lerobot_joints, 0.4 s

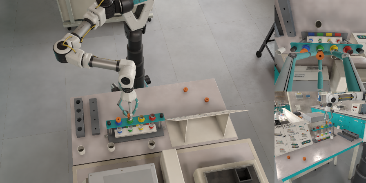R joints 86 61 -91 115 74 -83 10, 586 -318 223, 22 -6 -97, 69 71 11, 24, tips 0 -20 199, 17 9 199, -15 8 199. Torso joints 490. Base. Camera 1296 -630 1624, -50 25 -83, 44 90 1
{"j1.pos": 86.4, "j2.pos": 61.4, "j3.pos": -91.0, "j4.pos": 115.4, "j5.pos": 73.9, "j6.pos": -82.6, "j7.pos": 10.1, "grip.pos": 14, "thumb_x.pos": 0.0, "thumb_y.pos": -19.9, "thumb_z.pos": 198.6, "index_x.pos": 16.6, "index_y.pos": 9.1, "index_z.pos": 198.8, "middle_x.pos": -14.6, "middle_y.pos": 8.3, "middle_z.pos": 199.4, "t1.pos": 490.3, "forward.pos": 0.0, "left.pos": 0.0, "turn_left.pos": 0.0}

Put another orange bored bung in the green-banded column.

{"j1.pos": 86.2, "j2.pos": 61.6, "j3.pos": -91.6, "j4.pos": 115.2, "j5.pos": 73.2, "j6.pos": -81.9, "j7.pos": 10.1, "grip.pos": 5, "thumb_x.pos": 0.0, "thumb_y.pos": -10.4, "thumb_z.pos": 196.1, "index_x.pos": 3.6, "index_y.pos": 3.1, "index_z.pos": 194.8, "middle_x.pos": -1.6, "middle_y.pos": -0.7, "middle_z.pos": 194.5, "t1.pos": 490.2, "forward.pos": 0.0, "left.pos": 0.1, "turn_left.pos": 0.0}
